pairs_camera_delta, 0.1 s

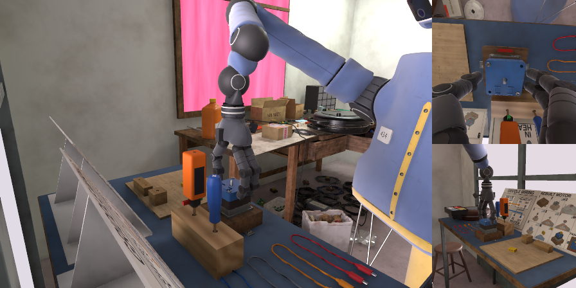R 42 104 723, 0 97 25, 58 21 -79, 88, tips 0 -56 177, 15 55 178, -15 55 178. Base. Camera 401, 0 -97 -26

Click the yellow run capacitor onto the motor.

position x=+0 y=-22 z=-6 rotation rx=+0.1 ry=+0.0 rz=-0.1 grip=+1 thumb thumb_x=+0 thumb_y=-1 thumb_z=+0 index index_x=+0 index_y=+0 index_z=+0 middle middle_x=+0 middle_y=+0 middle_z=+0 | base forward=+0 left=+0 turn_left=+0.0
